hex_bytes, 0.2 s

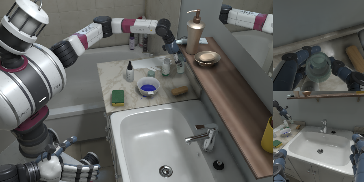R -161 763 516, 79 28 54, 57 0 -82, 126, tips 0 -75 145, 23 74 147, 0 74 147, -23 74 147. L 257 963 1276, 48 88 -6, -13 0 -99, 32, tips 0 25 144, 23 -5 146, 0 -25 146, -23 -17 147. Camera 1084, 1 68 73, 100 -1 0

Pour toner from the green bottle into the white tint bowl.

80080080080080080000080080080080080080080080080080080080080C8097F4800800800DC88007E57F380080080080080D7F380080E7F5
